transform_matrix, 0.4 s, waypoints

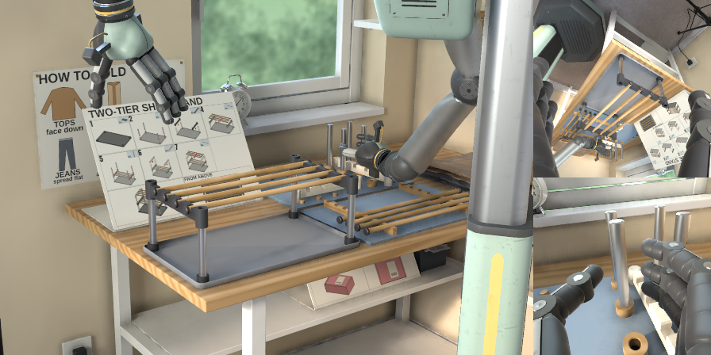R 295 -638 103, 67 -74 0, -74 -67 0, 36, tips 0 -27 145, 23 26 147, 0 26 147, -23 26 147. L 460 362 404, -4 -26 -96, 99 -14 0, 126, tips 0 76 145, 23 -74 147, 0 -74 147, -23 -74 147. Base. Camera -114 1518 666, 28 -92 -29, -96 -29 1
right matrix: 0.001 -0.741 0.671 0.295 0.000 -0.671 -0.741 -0.638 1.000 0.000 -0.001 0.103; gripper: 0.036; thumb: 0.000 -0.027 0.145; index: 0.023 0.026 0.147; middle: 0.000 0.026 0.147; ring: -0.023 0.026 0.147
left matrix: 0.139 0.989 -0.040 0.460 0.955 -0.145 -0.260 0.362 -0.263 -0.002 -0.965 0.404; gripper: 0.126; thumb: 0.000 0.076 0.145; index: 0.023 -0.074 0.147; middle: 0.000 -0.074 0.147; ring: -0.023 -0.074 0.147
base: 0.000 0.000 0.000

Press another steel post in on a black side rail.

right matrix: 0.001 -0.741 0.671 0.320 0.000 -0.671 -0.741 -0.664 1.000 0.001 -0.001 0.103; gripper: 0.021; thumb: 0.000 -0.019 0.145; index: 0.023 0.018 0.147; middle: 0.000 0.018 0.147; ring: -0.023 0.018 0.147
left matrix: 0.139 0.990 -0.040 0.461 0.955 -0.144 -0.259 0.362 -0.262 -0.003 -0.965 0.404
